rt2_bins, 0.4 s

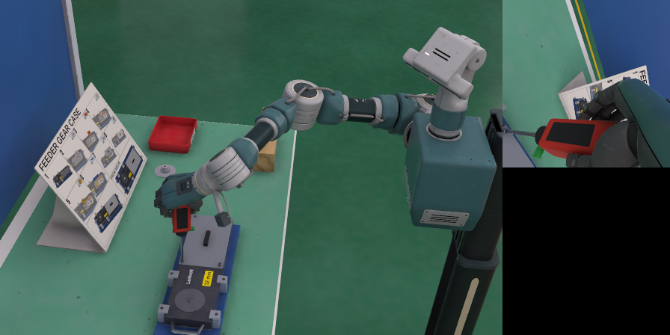R 644 158 232, 11 -48 -87, 97 24 -1, 37, tips 15 18 124, 21 68 125, 3 70 125, -13 71 121, -28 67 109. Base. Camera 386 1287 1236, 7 -79 -60, -99 -11 3

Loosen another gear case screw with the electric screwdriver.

0 127 127 136 128 128 128 198 128 128 128 128 128 128 128 128 128 128 128 128 128 128 128 128 128 128
